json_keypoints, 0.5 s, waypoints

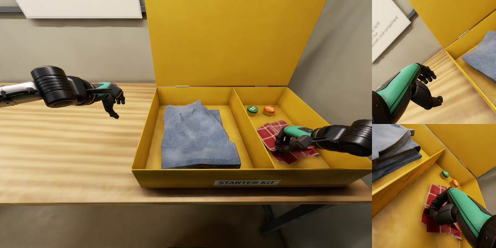R 455 -355 869, 4 0 -100, 99 9 4, 0, tips 16 44 122, 21 57 125, 4 58 124, -13 54 122, -27 56 109. L 547 243 987, 25 0 -97, -97 0 -25, 50, tips 15 -14 124, 21 -79 125, 4 -79 125, -12 -79 121, -28 -82 110. Base. Head 0 35. Camera 152 0 1281, 73 0 -69, 0 -100 0
{"right": {"points": [449.9, -355.0, 988.8, 445.3, -355.9, 868.4, 465.2, -354.1, 869.3], "thumb": [15.8, 44.0, 121.7], "index": [21.0, 57.3, 125.0], "middle": [3.9, 58.2, 124.1], "ring": [-12.7, 53.8, 121.8], "little": [-27.4, 56.1, 109.3]}, "left": {"points": [516.6, 243.6, 1103.2, 513.2, 243.1, 978.3, 580.9, 243.3, 996.0], "thumb": [14.7, -14.2, 124.1], "index": [21.2, -79.0, 125.3], "middle": [3.8, -79.3, 125.3], "ring": [-12.4, -79.4, 121.4], "little": [-28.0, -81.7, 109.6]}, "base": [0.0, 0.0, 0.000], "head": [-0.001, 0.609]}

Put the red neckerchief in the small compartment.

{"right": {"points": [436.8, -359.4, 985.6, 431.9, -360.1, 865.2, 451.8, -358.3, 866.1], "thumb": [16.6, 51.7, 118.4], "index": [20.4, 48.5, 121.8], "middle": [4.0, 55.8, 123.1], "ring": [-12.6, 53.6, 121.7], "little": [-27.6, 56.6, 109.3]}, "left": {"points": [516.7, 243.7, 1103.2, 513.1, 243.2, 978.2, 581.1, 243.4, 996.0], "thumb": [14.9, -13.9, 124.1], "index": [21.2, -79.8, 125.3], "ring": [-12.4, -79.6, 121.4], "little": [-28.0, -81.9, 109.6]}, "base": [0.0, 0.1, 0.000]}
